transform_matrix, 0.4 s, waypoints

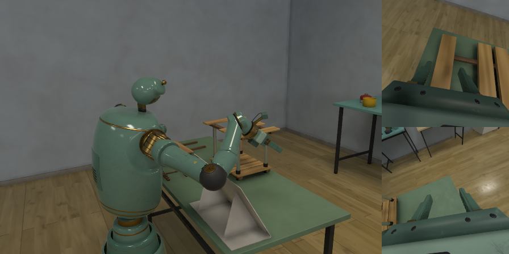R 552 -409 365, 78 -17 -60, -21 -98 1, 66. L 348 676 85, -6 71 -70, 100 6 -2, 66. Base. Camera -276 -1424 828, 39 88 -28, 91 -41 -4
right matrix: 0.586 -0.207 0.783 0.552 -0.118 -0.978 -0.171 -0.409 0.802 0.008 -0.598 0.365; gripper: 0.066
left matrix: -0.027 0.998 -0.062 0.348 0.704 0.063 0.708 0.676 0.710 -0.025 -0.704 0.085; gripper: 0.066
base: 0.000 0.000 0.000

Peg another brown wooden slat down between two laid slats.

right matrix: 0.586 -0.208 0.783 0.552 -0.118 -0.978 -0.171 -0.409 0.802 0.008 -0.598 0.365
left matrix: -0.040 0.998 -0.039 0.349 0.698 0.056 0.714 0.687 0.715 0.001 -0.699 0.035
